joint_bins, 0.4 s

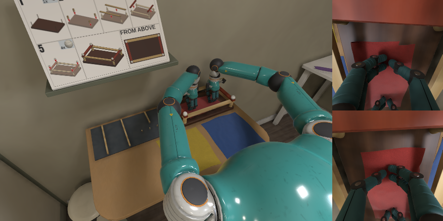R joints 106 54 -71 71 -91 90 38, 625 -207 40, 0 -1 -100, -100 -5 0, 3, tips 0 -11 146, 12 9 146, -12 9 146. L joints 118 16 -76 42 -89 88 54, 614 -60 39, 1 -1 -100, 100 5 1, 3, tips 0 11 145, 12 -10 146, -12 -9 147. Torso joints 378. Base. Camera -29 322 719, 68 -24 -69, -36 -93 -3

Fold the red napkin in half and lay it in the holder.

127 132 129 137 128 128 133 7 128 128 128 128 128 128 128 128 128 127 133 128 140 128 128 135 8 128 128 128 128 128 128 128 128 128 128 128 128 128
